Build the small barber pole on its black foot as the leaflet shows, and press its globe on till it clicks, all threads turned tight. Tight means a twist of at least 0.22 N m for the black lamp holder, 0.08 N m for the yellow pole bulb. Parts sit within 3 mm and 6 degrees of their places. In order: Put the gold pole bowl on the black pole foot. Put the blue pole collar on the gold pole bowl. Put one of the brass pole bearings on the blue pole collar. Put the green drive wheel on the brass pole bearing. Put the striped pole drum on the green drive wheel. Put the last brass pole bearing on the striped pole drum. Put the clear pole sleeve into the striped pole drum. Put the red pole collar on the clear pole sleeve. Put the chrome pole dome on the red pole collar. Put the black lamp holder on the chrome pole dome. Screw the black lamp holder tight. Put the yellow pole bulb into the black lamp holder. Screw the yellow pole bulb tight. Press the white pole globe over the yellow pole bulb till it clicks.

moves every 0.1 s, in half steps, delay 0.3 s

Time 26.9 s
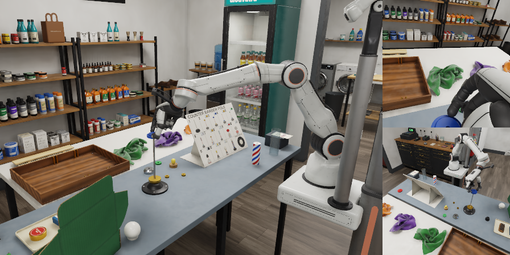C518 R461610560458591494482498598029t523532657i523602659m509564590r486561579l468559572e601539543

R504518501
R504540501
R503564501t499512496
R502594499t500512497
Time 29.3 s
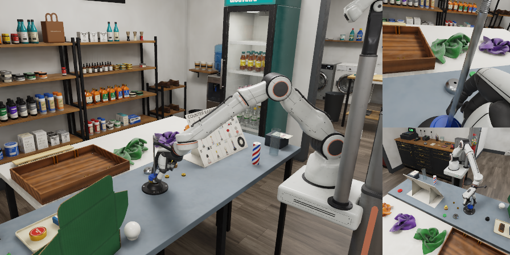C518 R461659560458590494482498598036t522527665i522605667m509564590r486561579l468559572e588550542

R571496549500508494500t502511491i502489492
R578508557499510492500t502509495i502490496m500500502
R579514561501512491500t501506499
R578522563501512491500i500496500
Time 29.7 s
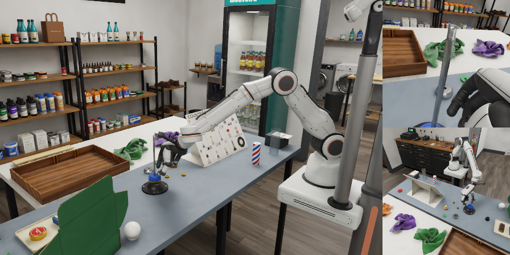C518 R470655566460591495485498599027t523533657i523600658m509562605r486557593l470556584e595543545

R575524562499512492500t500503500i500497500
R573528561499512490500t500500499i500499499m500500499
R565526557501512491500t500503499i501495498m500500497r500501497l500500497
R553524547502510493500t500498500i500499500m500500501r500501500l501500500
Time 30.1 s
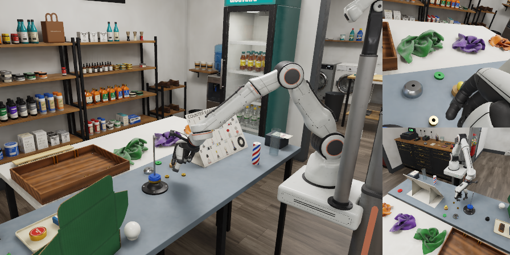C518 R487659580464593498493499600015t524541655i524592657m509562605r486557594l470556585e601539549

R537516531501508496500t500503499i500496499m500500499r500500499l500500499
R521506516t500500501i500501501m500500502r500500502l500500502
Rt500501501l500500501
Rr500500501
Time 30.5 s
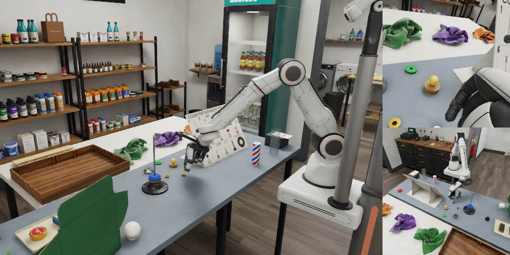C518 R499665591469595500500500600013t524542654i525589656m509561604r486558593l470556584e603538552

R502498499
R500500500
R492512501
R479526501
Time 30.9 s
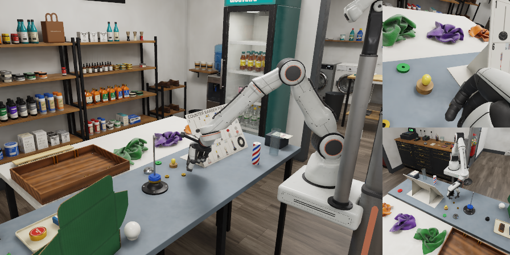C518 R501665592470595501502500600012t524543655i525590657m509561605r486557594l470556585e603538552

R475534502
R479534501500500500500
R488528502
R496522499t500503500i500497500
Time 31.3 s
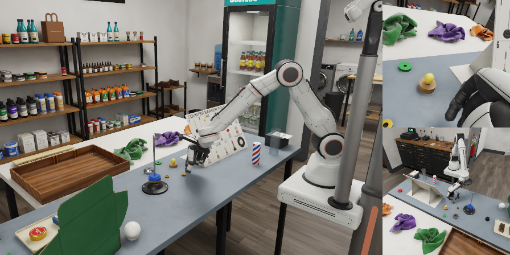C518 R497670593470595501502500600012t524543655i525590657m509561605r486557594l470556585e597542553

R502514499t500506500i500495500
Rt500505500i500495500
R503500501t500503500i501495500
Rt500498499i500499499
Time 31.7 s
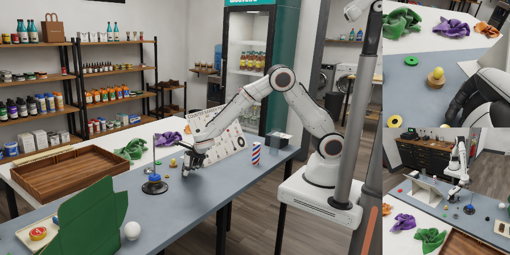C518 R495676593471596501502500600009t524545655i525589657m509561605r486557594l470556585e593545553

R502498499t500501498i500497498m500500498r500500498l501500499
R504496499i500497498m500500497r500500497l501500497
Rt501504499i501496499m500500496r500500497
R503494501r500500497l500501498
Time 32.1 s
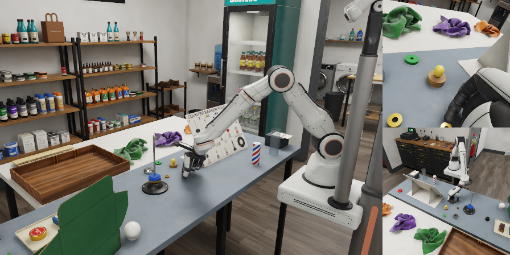C518 R495676593470595501502500600006t524547654i525585657m509561605r486557594l470556585e593545553

Rt501504499m500500497r500501497l500501498
R502494499t500505498i500495498m500501497r500501497l500501497
Rt500506498m500500496r500501496l500501497
Ri501494498m500500496r500501496l500501497
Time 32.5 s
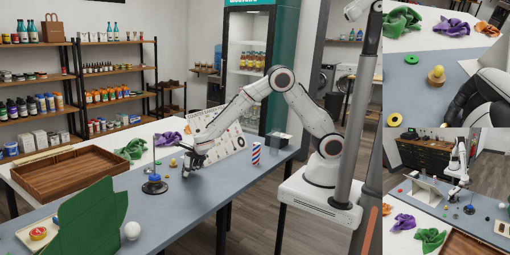C518 R495675593470595501502500600004t525547654i526584656m509562601r486558589l470557581e594545553

R503496501t501507497i501493497m500500496r500501496l501501497
Rt501508497i501492497m500500496r500501496l501501497
R502494499m500500496r499501496l500501497
R501476497
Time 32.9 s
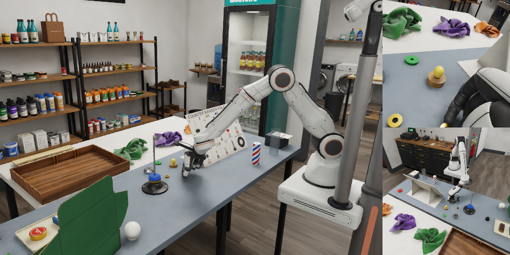C518 R495675593470595501502500600004t524547654i525584657m509562596r486559585l469558577e594545553

R495452493500498500500m500501497r499502498l500501498
R488428483t501509496i501492495m500502498r500502498
R478414474500496500500t501508497i501492496m500502498
R471404466500494500500t501509497
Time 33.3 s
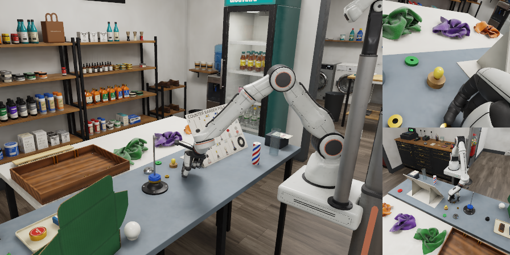C518 R494670592470595501501500600004t524547655i525584657m509562591r485560581l469559573e596543553

R467404461499492498500t502511495i502490495
R464408458500492500500t502513494i502489494
R464408458500492500500t502514493i503487493
R463408456500492500500t502515493i503486493
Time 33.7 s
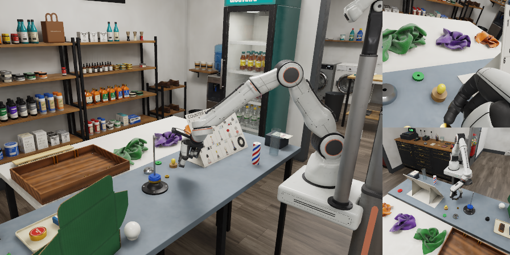C518 R489653586470595500498500600005t524547655i525584657m509564589r486561580l469560573e602538550

R461408457498490501500t502516493m500499501
R460412455498490501500i502485492l501499500
R460412455500490500500t502517492
R459416455500490500500i503484492
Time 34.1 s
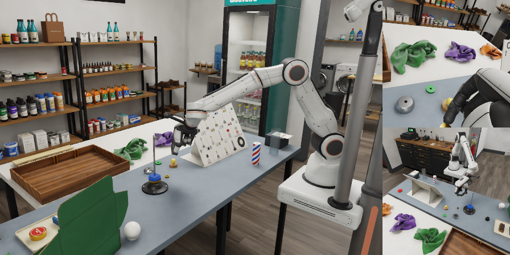C518 R481634576471596498492499600005t525547655i526584657m509564589r486561580l469560573e604537547

R459422457499488503500
R469438467499490503500
R476454475
R489478487500496500500
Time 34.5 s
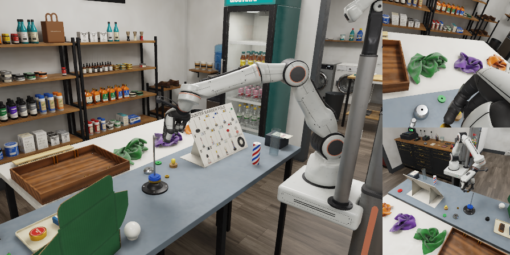C518 R472615566471596496485500599005t525547655i527584657m509563590r486561580l469559573e602539544

Rt502518491i501484491m500501499
hold
R503498501499500503500t502514493i501488493l500501499
R503498501t502510496i502492496m500500499r500501499
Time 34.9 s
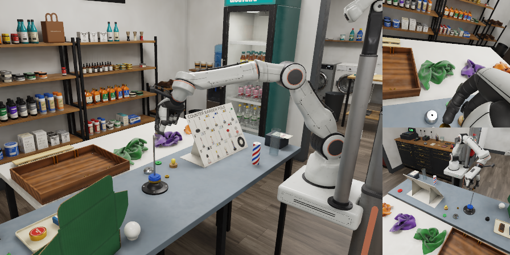C518 R467607561472596495480500598005t525548655i527583657m509563590r486561580l469559573e600540543

Rt501509496
Rt501511495i501491495
R493498498499500503500t502515493i502487493m500500501r499500500l501499501
R484498497497500503500
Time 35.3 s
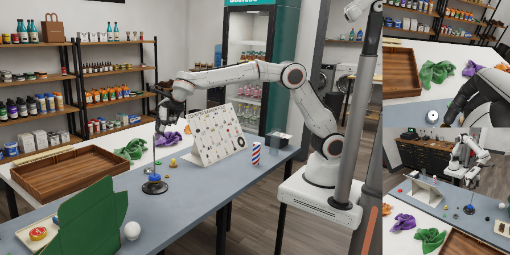C518 R467608561471595494480500598005t525547655i526584657m509564589r486561579l469560572e600540543

R482500496497500503500t502516493i503486493
R484500497498500505500
R492502496
R500506500
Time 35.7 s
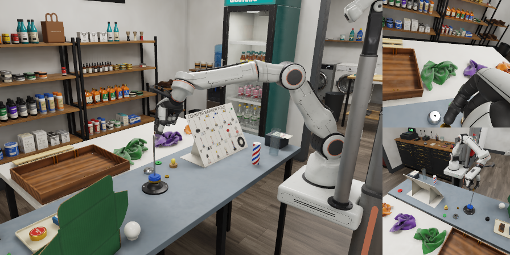C518 R464608561470595493480501598005t525547655i525584657m509564589r485561579l469559572e598541543

R502508499
R503506501
R503506503
R504508505
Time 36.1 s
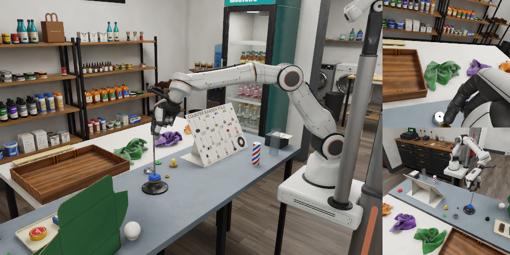C518 R462609560468594492480501598005t525548656i526584658m509564589r485561579l469559572e597542543

R503508508t502519491i502483491
R501508510t502522489i503481489
Rt503525487i505479488
Rt503528485i505477486
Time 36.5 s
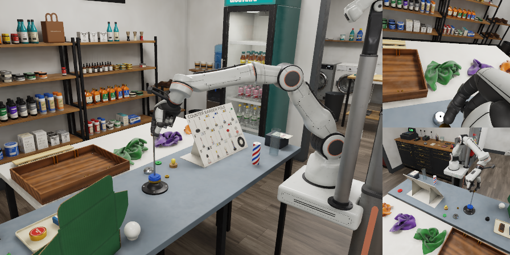C518 R462610561467594492480501598005t525547656i526583657m509564589r485561579l469559572e597542544

Rt504531482i506474484
Rt504532481i506473483
hold
R503508503t503532482
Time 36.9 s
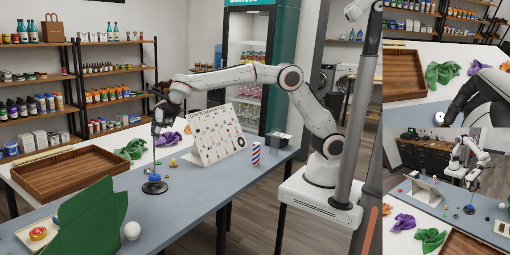C518 R462610561467594492480501598005t526547656i525583657m509564589r485561579l469559572e597542544

R504508501
R504512501
R503516501
R503520501
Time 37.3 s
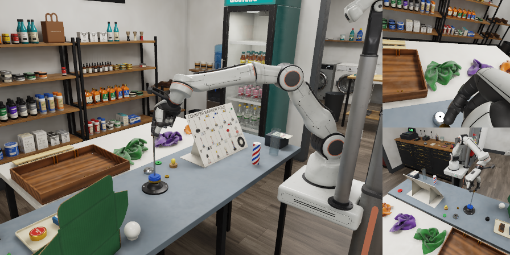C518 R462610561467594492480501598005t526547656i525583657m509564589r485561579l469559572e597542544

R503524501
R503530501
R503534501
R503540501
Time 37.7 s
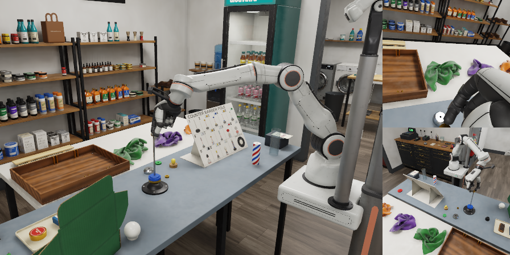C518 R462610561467594492480501598005t526547656i526583657m509564589r485561579l469559572e597542544

R503542501
R503538501
hold
hold
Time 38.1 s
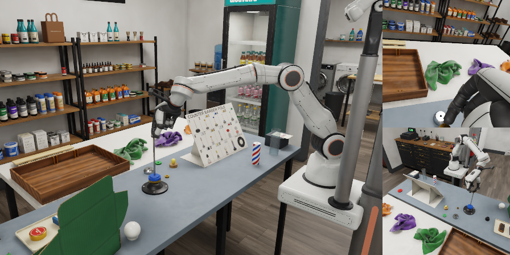C518 R462612561466594492480501598005t527547656i526583656m509564589r485561579l469559572e597542544

hold
R503544501498500501500
R503562501498502505500
R503574501498502507500
R503576501498500507500
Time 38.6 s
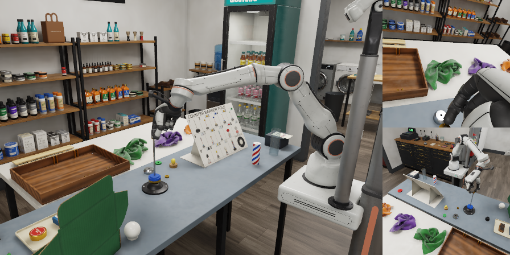C518 R462613561466594492480501598005t527547656i526583656m509564589r485561579l469559572e598542544

R503586501
R503594501498500501500
R503602501
R503604501
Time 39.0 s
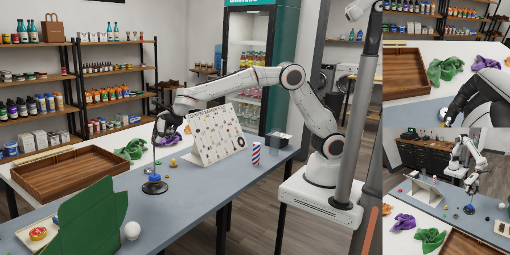C518 R462623561460591491480501598006t527547655i525583656m509564589r485561579l469559572e598541544

R503606501
R503606501
R503606501
R503602501
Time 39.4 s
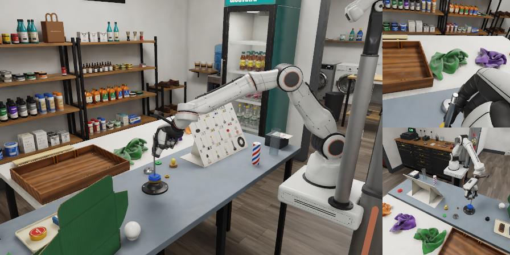C518 R462640561459591490480502598006t527547655i525583656m509564589r485561579l469559572e594544544

R503592501
R503578501
R503562501
R503552501
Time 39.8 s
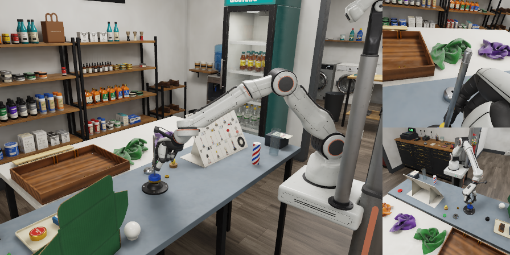C518 R462655561459591490480502598006t527547655i525583656m509564589r485561579l469559572e589549543

R503540501
Rt501530485
hold
hold
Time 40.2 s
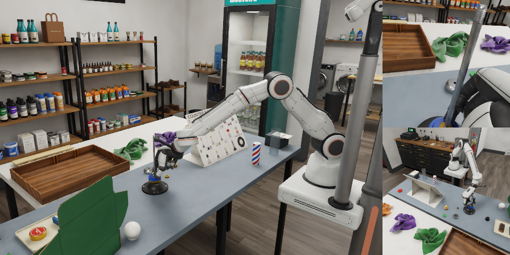C518 R462660560459591490480502598005t527547654i526582656m509564589r485561579l469559572e588550543

R503518503t500516494i503486493
R503506503t500501500i500499500l500500501
R503504501t500499500i500501500l500500501
R503502501502500499500i500499500l501500500
R504488501i499500500l501500500
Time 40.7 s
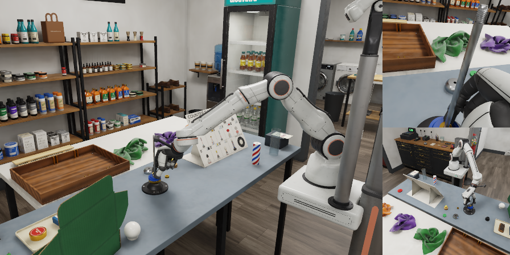C518 R462660561460591490480502598005t528547654i526583656m509564589r485561579l469559573e588550543

R508470504t500499500i500501500
R522456509502500499500t498492500i499510499m500499504r500499502l500499502
R537454521501500497500t496487500i498515500m500498509r500500505l502496504
R544462540501498496500t497491501m500498511r500498505l501498504
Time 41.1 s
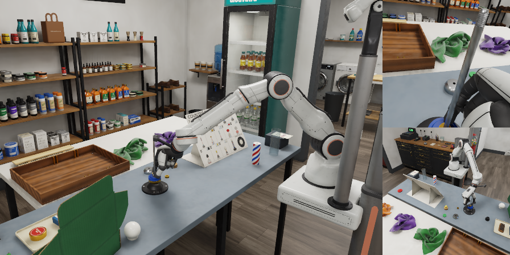C518 R462657561460591491480502598007t528545654i525583656m509564589r485561579l469559573e589549543

R540476558502498493500m500499509r501495506l502497505
R530490578503498490500t499500500m500500506r501497506l501499507
R519502593503496490500m500500504r500498505
R505514602501496491500l500501504
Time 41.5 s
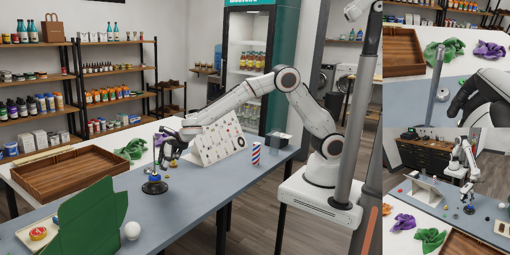C518 R470650569463593491480501598024t524534655i524598656m509562601r486558586l469556578e596542546

R497520605503498490500r500500503
R491522601504498492500
R489524600504498492500r500501502
R484528599504498492500
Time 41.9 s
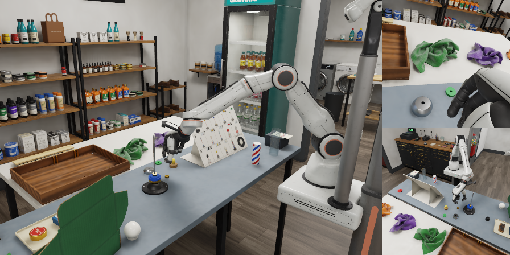C518 R472652590471595492477501597024t524534654i524598656m509562605r486556591l469555584e595544555

R479530595504498494500
R477532591504498494500r500500501
R479530588
R483524572503500497500
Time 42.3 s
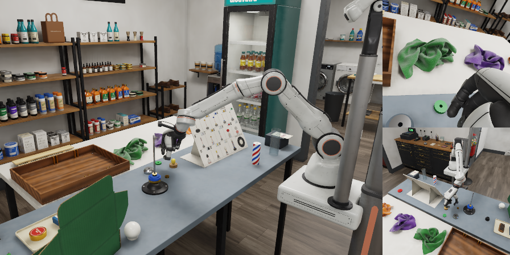C518 R468660614478597493475501597024t524534654i524598656m509562605r486557593l470556584e587553564

R490516548
R494506524
R498500507503500501500
hold
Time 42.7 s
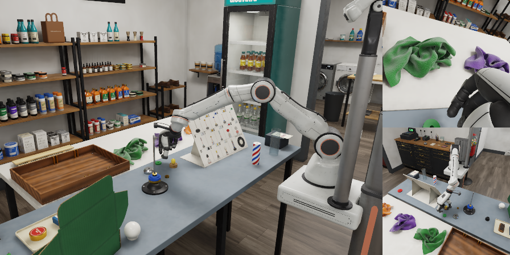C518 R465665627481598494474501597024t524534654i524598656m509562605r486557594l470556584e581562571

hold
hold
hold
R493512498
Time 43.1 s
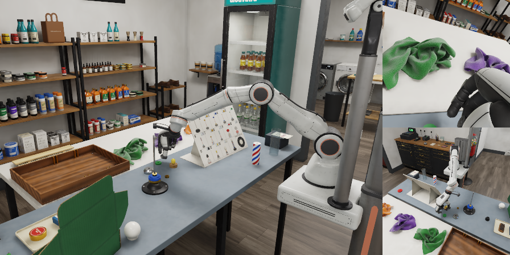C518 R464665628481598495474500597024t524534654i524598656m509562605r486557594l470556584e581563571

R484528497
R482538496
R484534497
R493528498
R499520498t500504500i500498500
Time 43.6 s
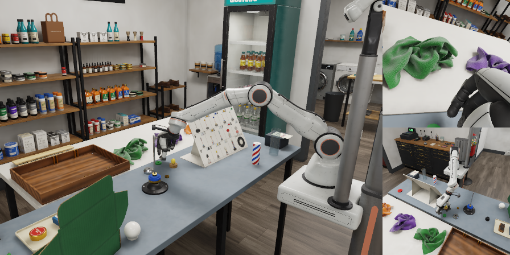C518 R462669627481598495474500597024t524534654i524598656m509562605r486557594l470556584e578568572

R502512499t501509500i501492500
R502506499t501512500i502489500
Ri501489500
Rt500497499i500499499
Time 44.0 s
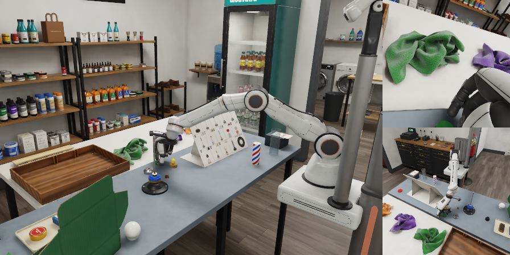C518 R460675627481598495474500597021t524537654i524597656m509562605r486557594l470556584e576571572

Rt500501497i500496497m500500497r500501497l501500498
R504500499t500506496i501493496m500499495r500500496l501501496
R502494499t500504498i500496498r500500496
R503492501t501507498i501493498m500500495r500500496l500501496
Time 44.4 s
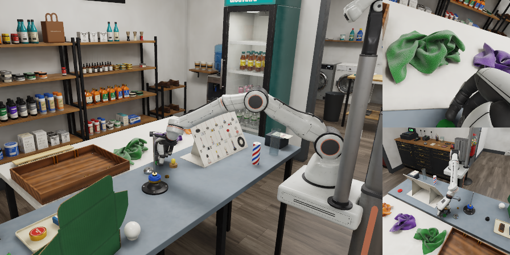C518 R459676627481598495474500597015t524540654i525591656m509562604r486557593l470556584e576572572

Rm500500495r500500496l500501497
R504494501t501508498i501492498m500500496r500500496l500501497
Rt501509497i501491497m500501496r500501496l500501497
R502496499t501510497m500501497l500501497
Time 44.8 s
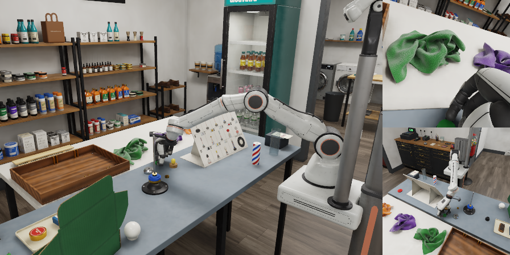C518 R459675627481598495474500597015t524540654i525590656m509561598r486557588l470557579e576571572

Rt501511496i502490496m500501497r499501497l500501497
Rt501512496i502489496m500501497r499501497
R504494499
R504474494i502489495m500501498r500502498l500500498
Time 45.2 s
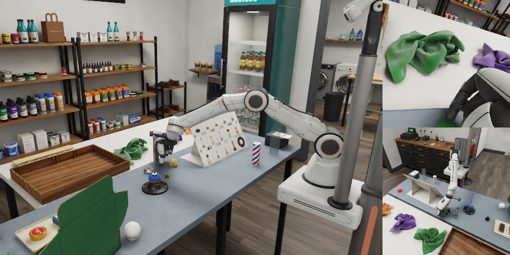C518 R459675627481598495474500597015t524540655i525590657m509562593r486558584l469558575e576571572

R505450485
R509426467
R513414448500502500500m500501499r499501499
R515410435
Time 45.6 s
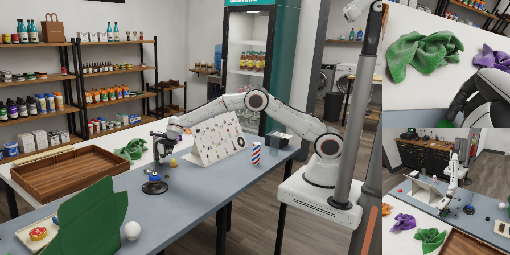C518 R460672626481598495474500597015t524540655i525590657m509563590r486560580l469559573e578568571

R517412428499502498500
R519418423
R518420421499502498500
R520418419
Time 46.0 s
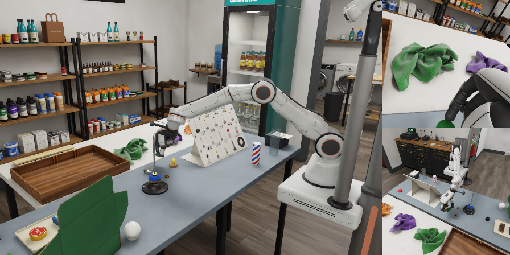C518 R462652613480598495476499597016t524540655i525590657m509564589r485561580l468559572e584556563

R520420420
R518422419499502498500
R517422417
R515424416499502498500
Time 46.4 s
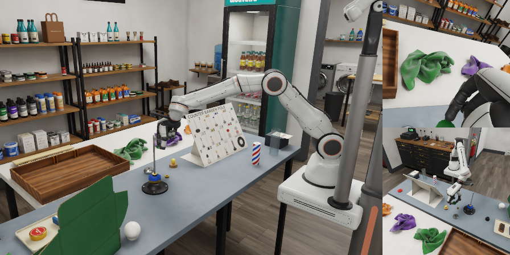C518 R466637598480598496477499597016t524540655i525590657m509564589r485561580l468559572e592547556

R512426415
R508430414499502498500
R502434416
R497450431497502499500
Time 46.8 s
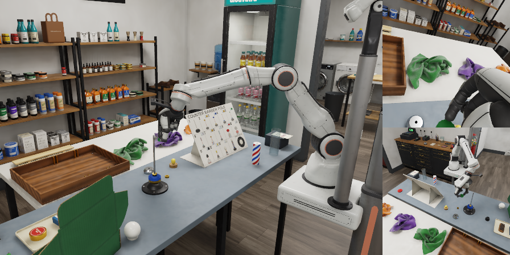C518 R469619578479598497479499598016t524540655i525590657m509564589r485561580l468559572e597542548

R495466451497502499500
R498484475
hold
R503498501
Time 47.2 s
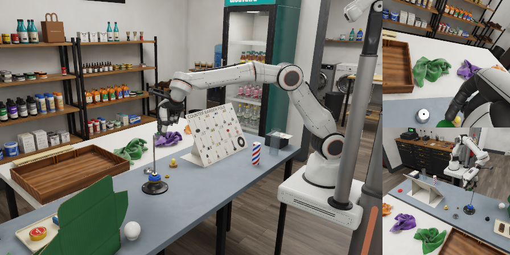C518 R469608564480598497480499598016t524540655i525590657m509564589r485561580l468559572e596542543

hold
R500498500
R490498497
R478500497
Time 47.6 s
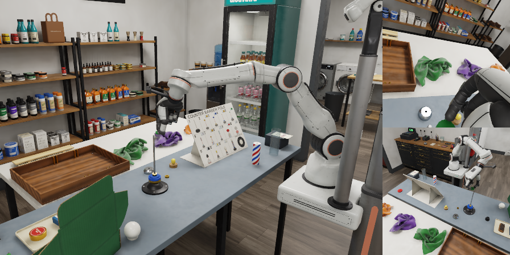C518 R468607562480598496480500598016t524540655i525590657m509564589r485561580l468559572e596543543

R473502497
R475502496
R486502497
R499504498
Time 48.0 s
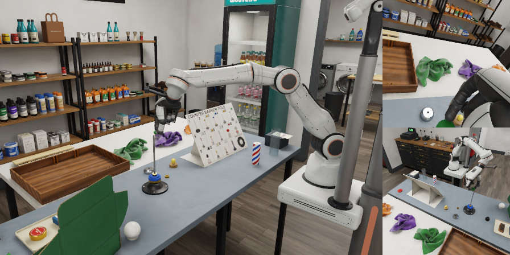C518 R465608561480598496480500598016t524540655i525590657m509564589r485561580l468559572e591547542

R504506501
R504508501501500502500
R503510501
R502506499
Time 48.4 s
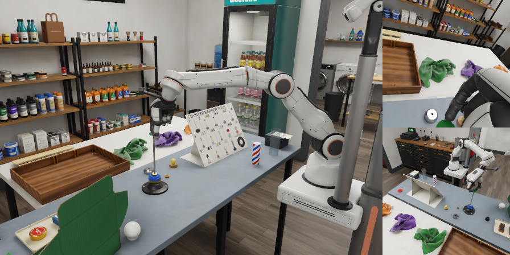C518 R462609561480598496480500598016t524540655i525590657m509564589r485561580l468559572e589549542

R504502501
R504500501
hold
hold
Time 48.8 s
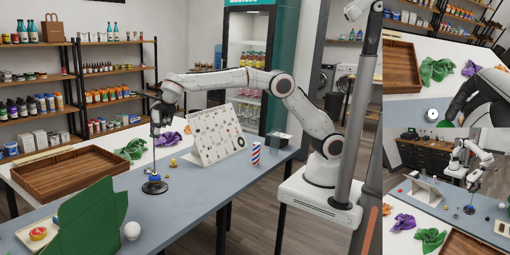C518 R462611561480598496480499598016t524540655i525590657m509564589r485561580l468559572e590549542

R504516501498500507500
R504534501497500516500
R507546502497500520500
R507548502497500520500
